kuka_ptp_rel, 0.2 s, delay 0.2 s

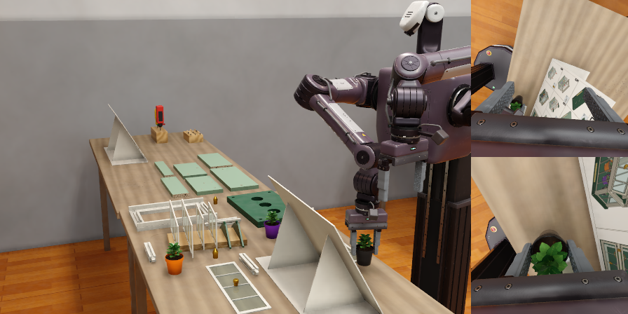R joints 97 -7 -121 94 -57 5 131, 366 76 63, 0 0 -100, 86 -51 0, 54. L joints 144 39 -143 97 -73 37 -137, 503 301 332, 0 -1 -100, 100 0 0, 110. Torso joints 770. Base. Camera 1480 1088 732, -53 -81 -26, -83 55 -1

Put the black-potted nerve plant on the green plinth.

R: PTP_REL {A1 3.60, A2 7.83, A3 -0.99, A4 8.77, A5 0.43, A6 -1.07, A7 3.57}
R: GRIP(52.0)
L: PTP_REL {A1 0.13, A2 0.05, A3 -0.05, A4 -0.03, A5 -0.09, A6 0.08, A7 -0.14}
SET_torso({t1 -0.9})
